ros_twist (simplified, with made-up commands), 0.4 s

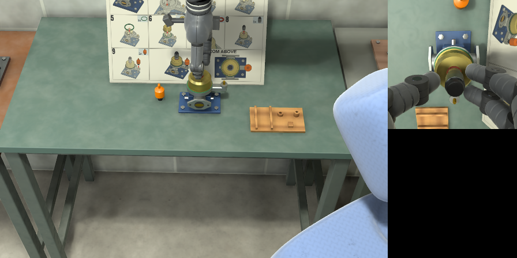R 764 82 146, 0 0 -100, 92 -39 0, 30, tips 0 -27 177, 15 25 178, -15 26 178. Base. Camera -232 378 1070, 64 -18 -75, -28 -96 -1

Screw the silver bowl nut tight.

twist: {linear: {x: -0.001, y: 0.004, z: 0.001}, angular: {x: 0.00, y: 0.00, z: -0.42}}
gripper: {position: 0.017}
thumb: {thumb_x: 0.000, thumb_y: 0.013, thumb_z: 0.000}
index: {index_x: 0.000, index_y: -0.018, index_z: 0.000}
middle: {middle_x: 0.000, middle_y: -0.017, middle_z: 0.000}
cmd_vel: {linear: {x: 0.000, y: 0.000}, angular: {z: 0.000}}
